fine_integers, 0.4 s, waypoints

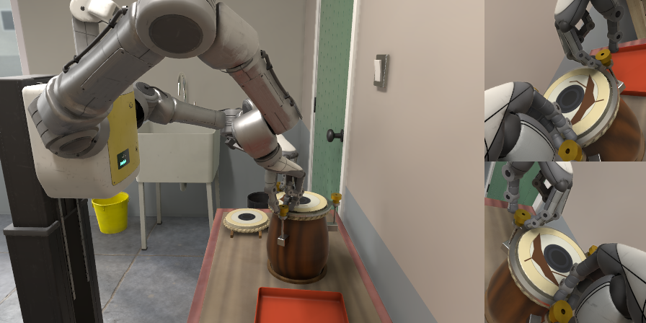R 544 -105 239, 0 -1 -100, 77 64 -1, 23, tips 15 32 134, 26 71 136, 7 71 135, -11 45 63. L 547 67 238, 0 0 -100, -72 70 0, 21, tips 16 -32 134, 26 -69 135, 7 -69 135, -11 -46 60. Base. Camera 480 -928 595, -4 96 -28, 100 4 -1
54415,-10518,23866,13262,28399,-171,2302,1549,3159,13354,2596,7068,13580,653,7095,13516,-1078,4515,6279,54663,6680,23816,-12233,28918,-3,2051,1552,-3196,13385,2576,-6860,13529,716,-6875,13528,-1086,-4644,5995,0,0,0

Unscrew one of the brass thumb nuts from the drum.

54583,-10532,23900,12368,28882,27,2537,1542,3016,13360,2594,7179,13582,653,7183,13515,-1078,4568,6149,54605,6687,23833,-12226,28915,8,532,1552,-4389,13081,2474,-6267,13347,678,-6237,13304,-1084,-4648,5987,2,-2,-1
